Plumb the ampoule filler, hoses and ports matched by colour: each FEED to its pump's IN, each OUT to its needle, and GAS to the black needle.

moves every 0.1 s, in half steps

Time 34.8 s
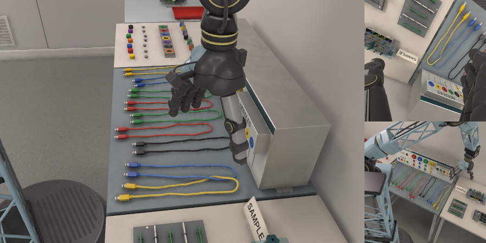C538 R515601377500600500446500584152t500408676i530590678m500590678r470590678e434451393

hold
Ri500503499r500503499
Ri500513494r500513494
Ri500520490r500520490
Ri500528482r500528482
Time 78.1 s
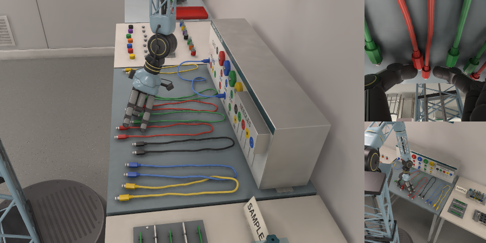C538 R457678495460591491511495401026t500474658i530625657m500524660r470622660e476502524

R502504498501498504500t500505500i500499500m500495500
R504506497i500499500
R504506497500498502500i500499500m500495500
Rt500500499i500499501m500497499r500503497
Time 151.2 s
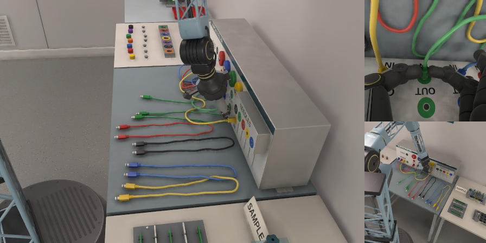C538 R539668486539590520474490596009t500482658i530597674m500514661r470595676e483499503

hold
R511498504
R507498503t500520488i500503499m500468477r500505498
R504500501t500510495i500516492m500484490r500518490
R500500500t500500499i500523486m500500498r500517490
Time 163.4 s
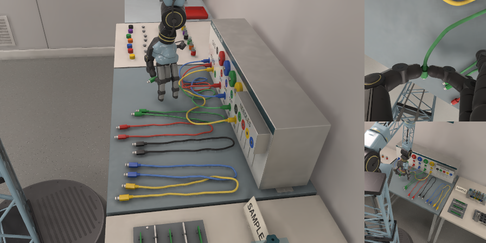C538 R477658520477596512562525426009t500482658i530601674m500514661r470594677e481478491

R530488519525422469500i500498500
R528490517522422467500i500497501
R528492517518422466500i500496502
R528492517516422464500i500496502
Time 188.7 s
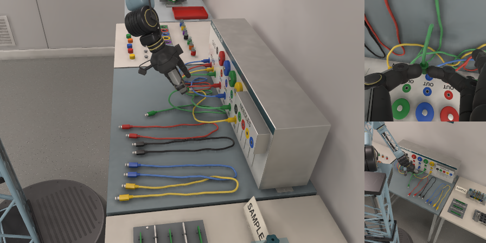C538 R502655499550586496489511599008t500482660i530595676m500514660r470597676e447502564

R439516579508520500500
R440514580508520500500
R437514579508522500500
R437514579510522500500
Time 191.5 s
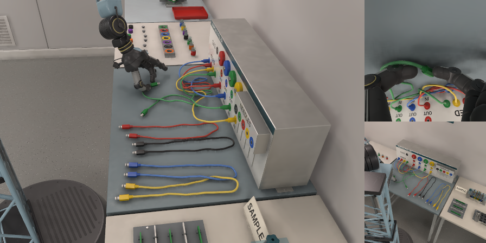C538 R471678538549587494526492596025t500475658i530619661m500523660r470613666e415513586

Ri500508493r500512491
Rt500502500i500508493r500509493
Ri500505496r500504496
Ri500505496
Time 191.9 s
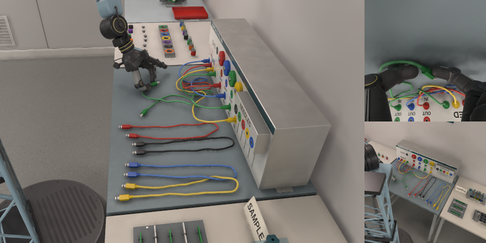C538 R471678539549587491526495596024t500476657i530628653m500523660r470623658e411514587

R502500500498500500500t500501501i500499501
Ri500497503
Ri500496504
hold
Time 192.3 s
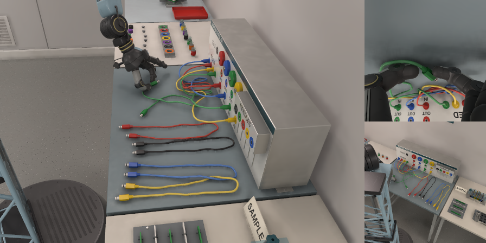C538 R471678539549587491526495596023t500477658i530627655m500523660r470624657e411514587

hold
R502502498498496500500i500497502
R504502497498470500500
R504500497498442500500t500499500
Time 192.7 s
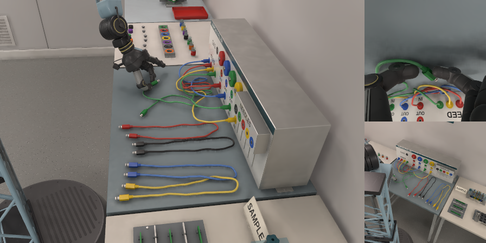C538 R472678539550587499512495599023t500477658i530625657m500523660r470624657e412514587

R501502496498428500500i500495504e513536495
R500504498498430500500i500495504
R496510501498456500500
R497516496496482499500i500503497
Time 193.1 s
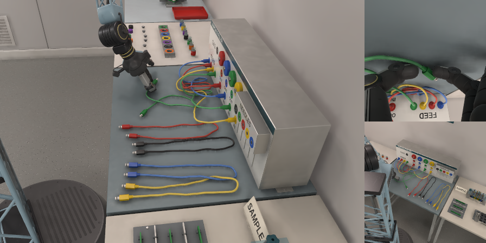C538 R472678540546587519475492597023t500476657i530621660m500523660r470624657e417521585

R497516496i500503496
Ri500503496
Ri500502496
Rt500498503i500497501
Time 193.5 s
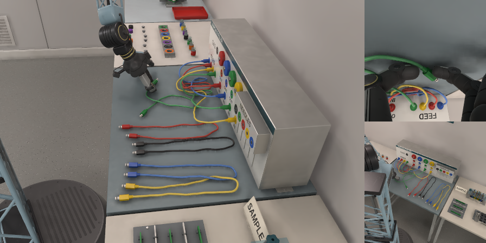C538 R472679539546587519475493596022t500478656i530624658m500523660r470624657e418521584

Ri500497501
Rt500497504i500498500
Rt500497504i500499499
Ri500500497
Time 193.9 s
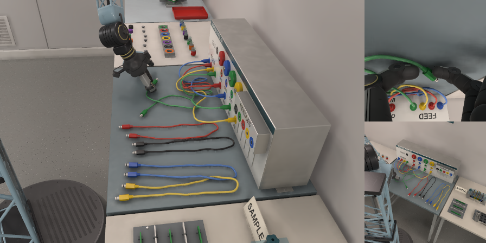C538 R472679539546587518474493596022t500478656i530624657m500523660r470624657e418521584

Rt500496504i500504494
Rt500496505i500507491
Rt500496504i500510489
hold
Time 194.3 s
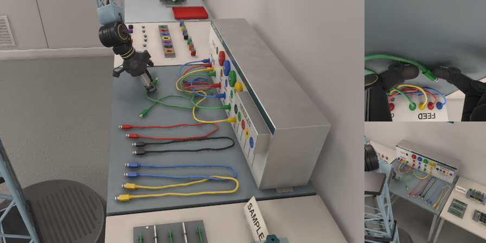C538 R472678540546587518474494596023t500477657i530623657m500523660r470624657e417521585

Rt500496504
hold
R498514498497482496500t500496505
R498512500500460492500i500510490
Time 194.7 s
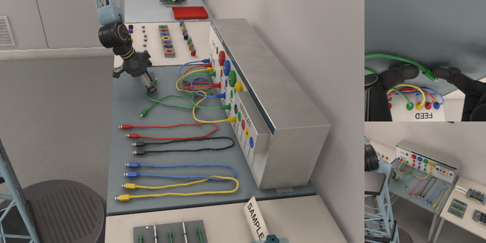C538 R471678540545586522466494594023t500477657i530623657m500523660r470624657e417522585

R500512502502446489500
R503512504504442489500t500495505
R505510505506442489500
R505510505506442489500i500508492
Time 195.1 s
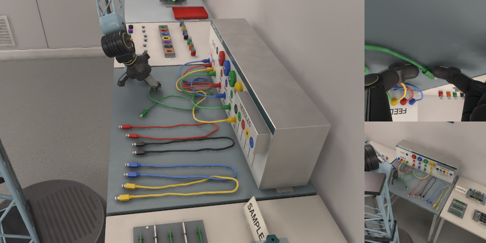C538 R472678541538582542432494573023t500477658i530626655m500523660r470624657e415535585

R503512504504456491500
R503514504503478493500t500495504i500507494
R503514506i500505495
Rt500494504i500503498
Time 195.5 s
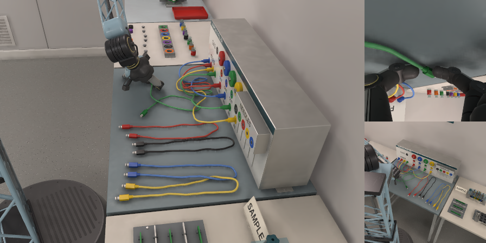C538 R472678541534581548422495563022t500477658i530631651m500523660r470624657e414542583

hold
Ri500500501
Rt500494504i500499501
Rt500493504i500497503
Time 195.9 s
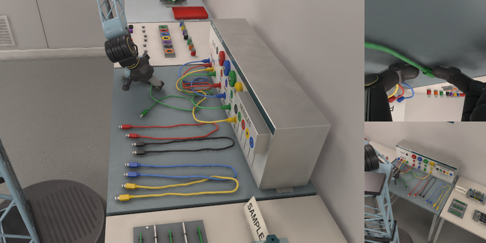C538 R472678541534581548422495563023t500477657i530631650m500523660r470624657e414542584

Ri500495505
Ri500496505
Rt500494505i500496505
Ri500495505
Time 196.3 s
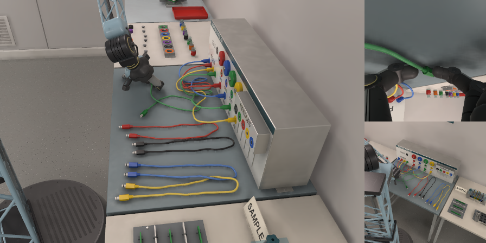C538 R471678541533581549422495562024t500476657i530631651m500523660r470624657e414542583

Ri500492507
Ri500493507
Ri500493507
Ri500493506
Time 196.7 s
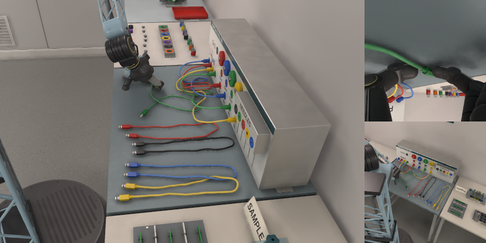C538 R471678541533581549422494562024t500475658i530629653m500523660r470624657e415542583

Ri500493507
Rt500495505i500491508
Ri500487511
hold
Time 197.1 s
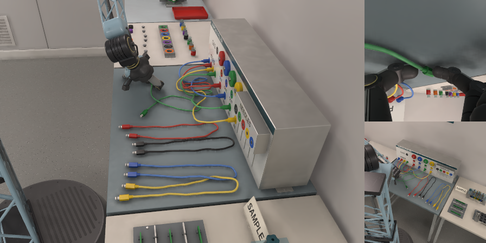C538 R471678541533581549422494562024t500475658i530629653m500523660r470624657e414542583

Ri500486512
Rt500496504i500487511
Ri500486511
R505508505t500494504i500486511m500501500
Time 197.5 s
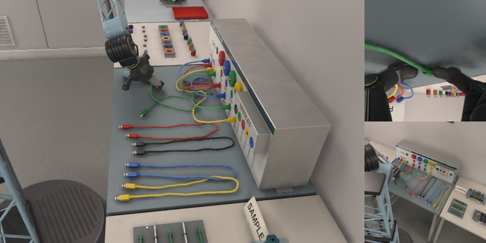C538 R471678541533581549422494562024t500475658i530627654m500523660r470624657e415542583

R505490505i500486511
R507472503495490497500i500488510
R504458499489464498500t500500499i500490508e474494513
R497454496484440501500t500503497i500500501e469512510
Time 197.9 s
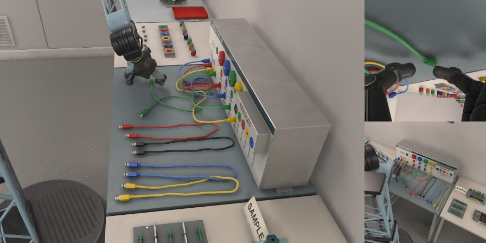C538 R472671541524583550412497547029t500471661i530614665m500524660r470624657e413540585

R499460496486426503500t500504497i500508494e482528501
R501468496491426506500t500503498i500509493e495536495
R499474494497442505500i500507494e502534491
R497480494501462504500t500501499
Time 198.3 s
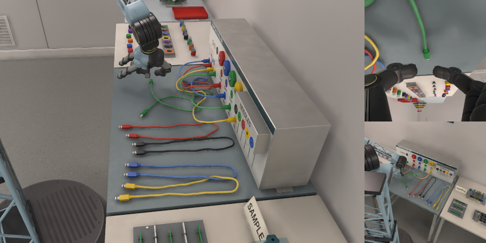C538 R471665540497587550400496501026t500474658i530623658m500524660r470624657e410547584

R500490498500480502500
hold
R500500500
hold
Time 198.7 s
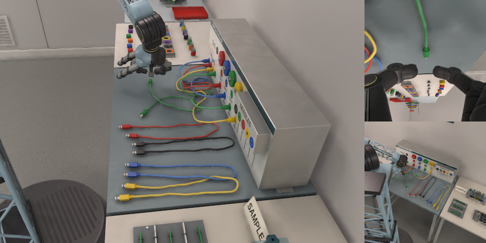C538 R471664540494587549400495496026t500475658i530624657m500524660r470624657e410548584

hold
hold
hold
hold
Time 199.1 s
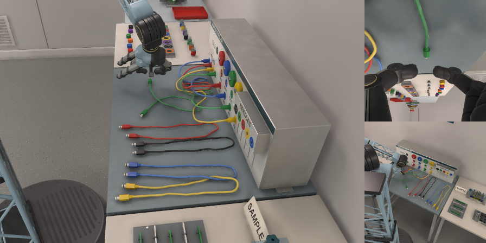C538 R471664540494587550400495496026t500475658i530624657m500524660r470624657e410548584

hold
R499520504496498499500
R496538509490496500500
R492552512486494499500
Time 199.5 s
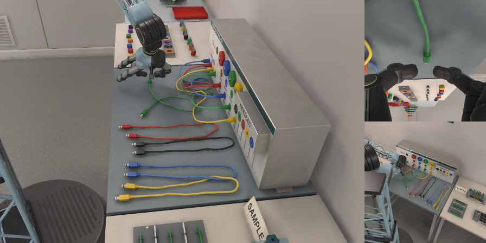C538 R470669542493589545400495494026t500475658i530624657m500524660r470624657e408550584

R492556510486492499500
R495546507489494498500e473532499
R499530506
R498516502
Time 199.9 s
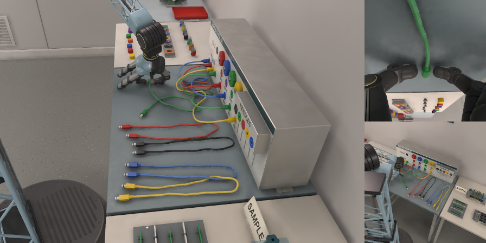C538 R469678543492592539401496491026t500475658i530624657m500524660r470624657e403556584

hold
hold
hold
hold
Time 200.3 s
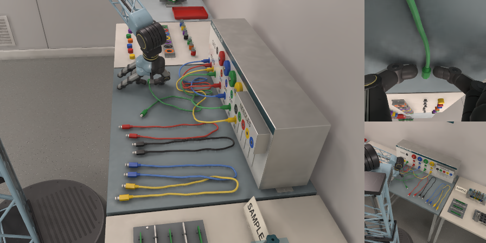C538 R469678543492592539401495491026t500475658i530625657m500524660r470624657e403556584

R498502500502504500500m500499500
R498504498502506500500t500504500m500495500
R498506498
Rm500495500
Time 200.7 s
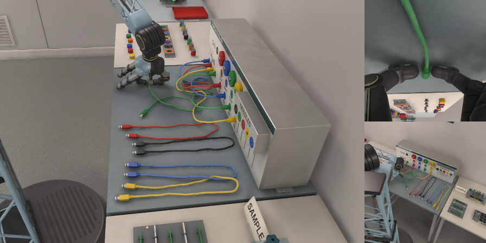C538 R469679543493591540400495493019t500477657i530625656m500520660r470624657e403555584

Rt500503501m500495500
Rm500495500
Rt500503501m500495500
Rt500499500m500499499
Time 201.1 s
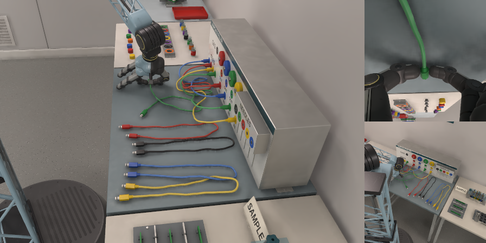C538 R469679543493591540400495493013t500479658i530625656m500516661r470624657e403555584

R496500501t500507496i500496504m500486492r500497503
R498494500t500516491i500493506m500473481r500494505
R500482500t500522486m500466474r500493506
R500476500t500518489i500493506m500471479r500492506
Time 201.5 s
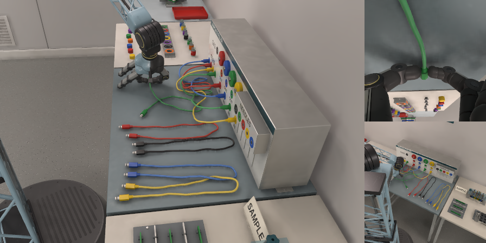C538 R469676543493591540400495493009t500481656i530619662m500514659r470619662e403554585

R500484500t500516492i500492506m500474483r500492506
R500494500t500513494i500492506m500478487r500492506
Rt500510496i500492506m500483491r500492505
Ri500492505r500492505
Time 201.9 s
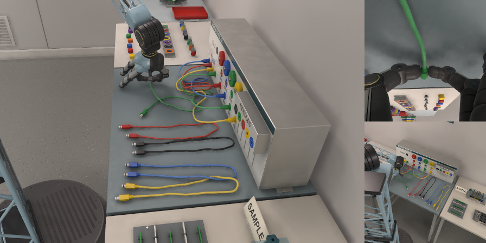C538 R469675543493591540400496493010t500481656i530611668m500514660r470609669e403552585

R500496500i500492505r500492505
R502480498i500493504r500492505
R505458495498502500500i500493504r500492504e495480507
R512434486494514499500e492456514
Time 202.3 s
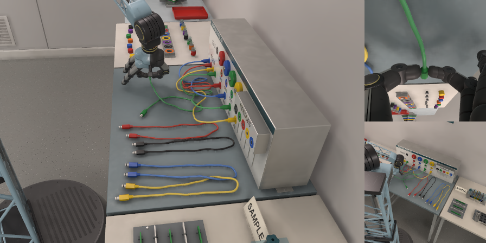C538 R469668542494592539400496495010t500481657i530602673m500514660r470599674e402550586

R522420476489528498500i500496502r500495502e495436517
R544430451487544496500t500511494i500497501m500480488r500496502e514442508
R566450429485556495500t500513493m500477485e530456498
R574470417484564493500t500516491i500498501m500474482e539468491
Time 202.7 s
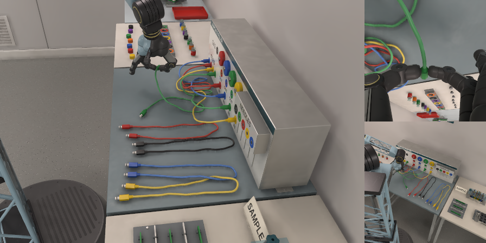C538 R481655530510595529405500531010t500481657i530598675m500514660r470595676e405538588

R577482412488568488500t500518490i500497501m500471479e541476488
R577486412491572483500t500520488m500468476e538482487
R579488412492572481500t500521487m500465473e538480487
R579488412496570478500i500499500e540484484
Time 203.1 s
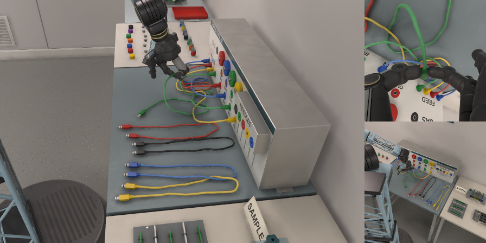C538 R498652510532594512435512575009t500482656i530595676m500514660r470594677e415533585

R579490412500566478500e545494479
R581496413504556477500e552506474
R585502419504546477500e558516465
R580512428503532485500e560524460
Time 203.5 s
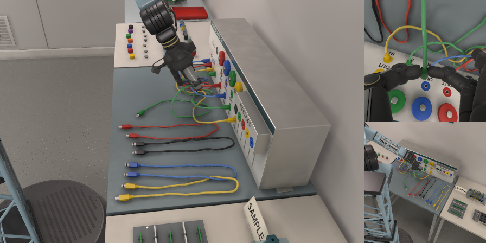C538 R516651492548588499471517594009t500482657i530594676m500514660r470594677e427533578

R572518440502516491500e559526458
R555520457e546526465
R538516473
R518508488
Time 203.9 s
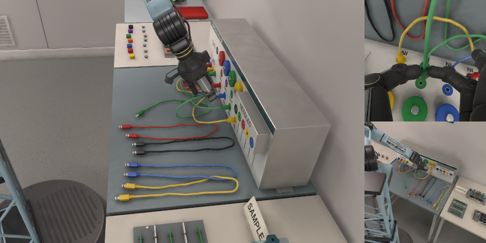C538 R527654483550587498475517595009t500482657i530594676m500514660r470594677e438537570

R506502497t500519489i500498501m500468477r500498501
Rt500516491i500493503m500473481r500494502
Rt500512493i500492503m500477485r500493503
R504500501t500509495i500495502m500482489r500495502
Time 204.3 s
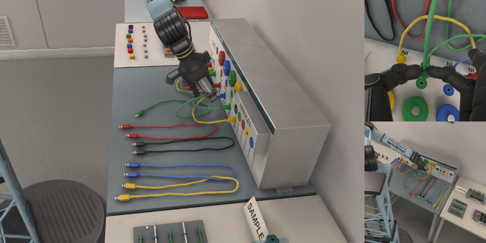C538 R527654483550586498475517595009t500481657i530588679m500514660r470589679e439538570

R521502502499502504500t500509496i500501500r500501500
R537502503499502506500i500504499r500504498
R543500504499500504500t500511495i500505498m500480488r500505498
R536500506t500510495m500482489
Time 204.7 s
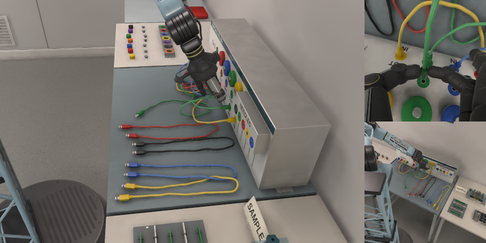C538 R535655484547588497475517595010t500481657i530592678m500514660r470592677e443534567

R523500504i500503499
R517500503i500502499r500502499
R513500502
R511500502
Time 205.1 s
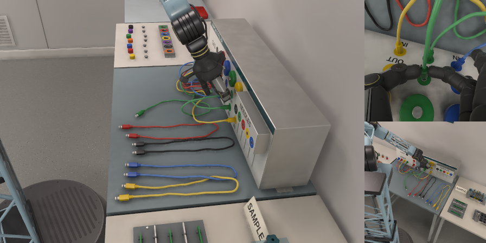C538 R538655485547588497475517595010t500481657i530594676m500514660r470594677e445533565

R511498502
R513498502e504498497
R515498503t500512494m500479487e502504498
R517500503t500515492m500475483
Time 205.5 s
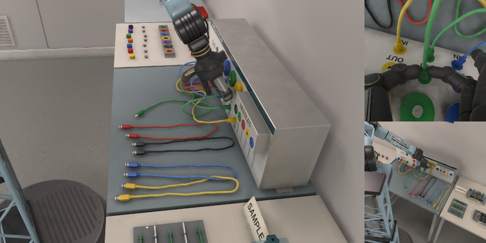C538 R539655485547588497474517595010t500481657i530594676m500514660r470595676e446534565

R517500503t500517491m500472481
Rt500519489m500469478
Rt500520487m500466474
Rt500521487m500465473
hold
R517498505
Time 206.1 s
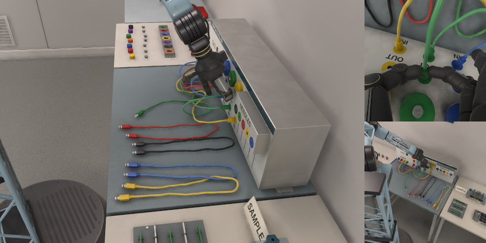C538 R540655485547588497473517595009t500482656i530594676m500514660r470595676e446534564

R519498505
R519498505
R520498507
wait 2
R515500503t500511494m500480488
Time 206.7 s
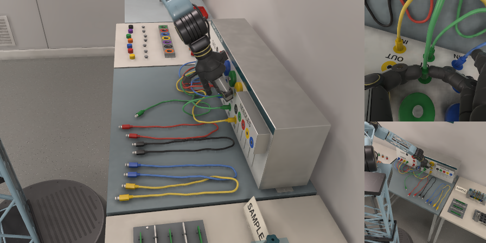C538 R540655485547588498473517595009t500482656i530594676m500514660r470595676e446534564

R509500502t500500501m500499500
R504500501t500499500
R500500500m500499500
R490500500t500499499m500499499
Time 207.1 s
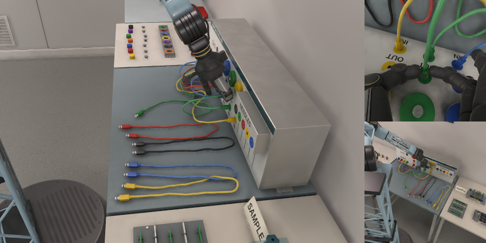C538 R540655485547588497473517595013t500480657i530594676m500516661r470595676e446534565

R480500500m500499499
R478504502502502498500
R483506505501500496500i500504498m500500499r500504498
R491506506501498496500t500500501i500514493m500502500r500514493
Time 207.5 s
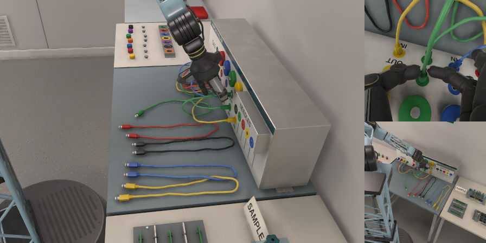C538 R536655485549587497475517595012t500480656i530595676m500515660r470595676e443535567

Rt500501501i500517491r500517491
Ri500515491r500516491
Ri500509494r500509494
Rt500501501i500515489m500499500r500514489
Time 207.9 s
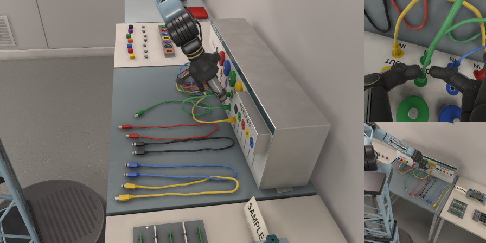C538 R535656486550587498474517595013t500480657i530611667m500517660r470613666e443536567

R500496498t500504501m500495500
R501494496
Rt500504500m500495500
R502500500t500504500i500501499m500495500
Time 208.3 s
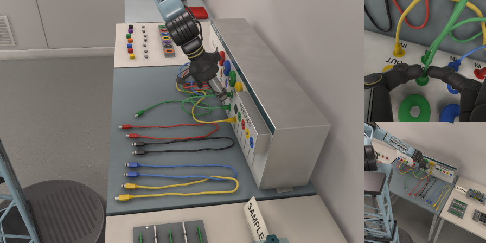C538 R536655485550587498474517595006t500484658i530624658m500513660r470624658e443536567

R502502502t500504500m500495500
R503504504t500499500m500499500
R507502505t500502499i500499500m500496498r500499500
R513500506t500504497i500496504m500493496r500496503
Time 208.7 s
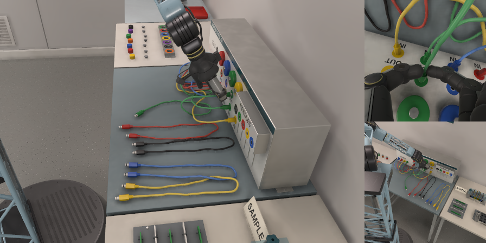C538 R536655486550587498474517595004t500484658i530624657m500512661r470624657e443536567

R518498507t500505497i500493506m500491495r500492507
R524498510i500492506r500492506
R529498511i500492506r500494504e507498495
R533498514i500492506m500492497r500495504e507498495
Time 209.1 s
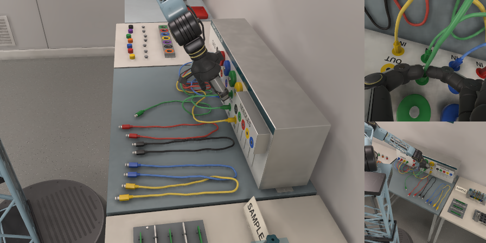C538 R538655486550587498475517595002t500485656i530615664m500511659r470612667e444535566

R531498514i500492505r500493505e507496495
Ri500492505r500492505e507496495
R518498509i500492505r500496502
R507498505i500492505
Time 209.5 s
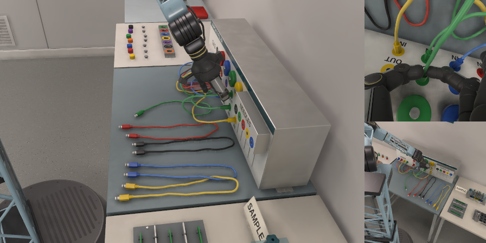C538 R538655486550587497475517595002t500485656i530606670m500511659r470604672e444536566

R500500502i500492505r500497501
R498500500i500493503r500495503
R498502500i500496502r500494503
Ri500497501r500495503
